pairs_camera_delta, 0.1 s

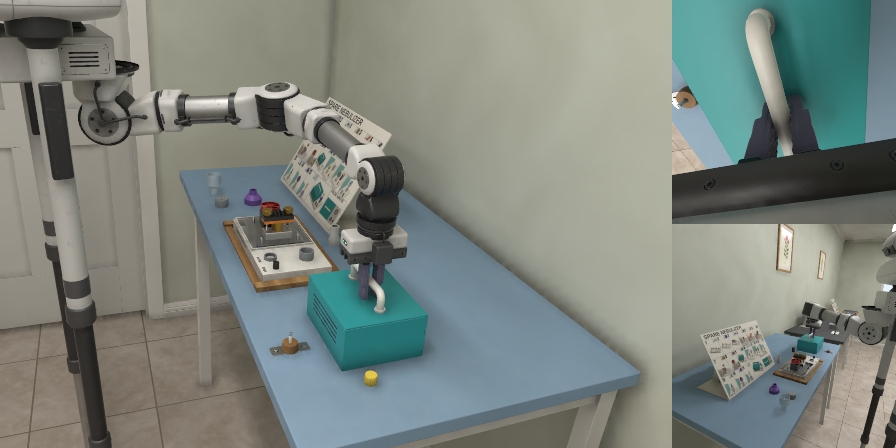R 61 123 1077, -6 91 41, 93 -10 36, 13. Base. Camera 1490, 7 -91 -41

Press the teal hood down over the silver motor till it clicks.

position x=+0 y=-4 z=-2 rotation rx=+0.0 ry=+0.0 rz=-0.1 grip=-13 | base forward=+0 left=+0 turn_left=+0.0
